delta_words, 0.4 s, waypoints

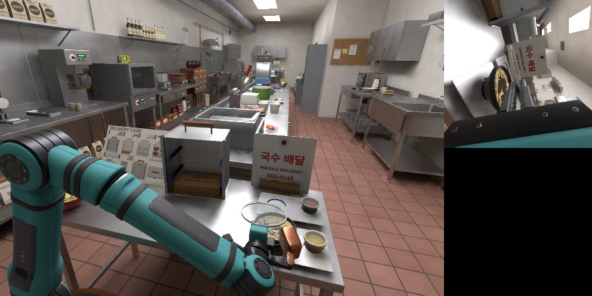R 129 487 582, 26 12 96, 3 -99 11, 9. Base. Camera 634, 0 36 93, 100 -1 0

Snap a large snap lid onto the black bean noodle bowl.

R right 45 down 12 away 4 tipaway 0 close 9
